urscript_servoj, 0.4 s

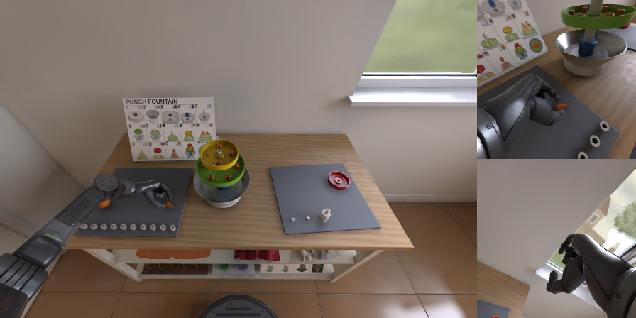R joints 100 47 -23 84 53 -101 11, 496 -399 1480, 50 0 -87, 87 0 50, 26, tips 16 19 106, 16 76 107, 6 44 74, -10 41 66, -21 39 60. L joints 29 43 -35 62 101 -56 -32, 480 287 792, -23 -48 -85, -90 43 0, 12, tips 15 -28 125, 15 -65 126, 7 -44 74, -10 -40 66, -21 -39 59. Torso joints 368. Base. Head 0 46. Camera 74 0 1461, 69 0 -72, 0 -100 0
servoj([1.7480, 0.8202, -0.4088, 1.4624, 0.9197, -1.7643, 0.1994]) # right
rq_move(187) # right
set_thumb([0.016, 0.019, 0.106]) # right
set_index([0.016, 0.076, 0.107]) # right
set_middle([0.006, 0.044, 0.074]) # right
set_ring([-0.010, 0.041, 0.066]) # right
set_little([-0.021, 0.039, 0.060]) # right
servoj([0.5085, 0.7453, -0.6137, 1.0799, 1.7545, -0.9817, -0.5658]) # left
rq_move(224) # left
set_thumb([0.015, -0.028, 0.125]) # left
set_index([0.015, -0.065, 0.126]) # left
set_middle([0.007, -0.044, 0.074]) # left
set_ring([-0.010, -0.040, 0.066]) # left
set_little([-0.021, -0.039, 0.059]) # left
set_torso([0.368])
set_base([0.000, 0.000, 0.0000])
set_head([-0.0015, 0.8026])

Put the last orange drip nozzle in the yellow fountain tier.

set_thumb([0.016, 0.018, 0.107]) # right
set_ring([-0.010, 0.041, 0.065]) # right
set_little([-0.021, 0.039, 0.059]) # right
servoj([0.4946, 0.7167, -0.6039, 1.0330, 1.7562, -0.9599, -0.6100]) # left
rq_move(245) # left
set_thumb([0.015, -0.034, 0.125]) # left
set_index([0.015, -0.059, 0.126]) # left
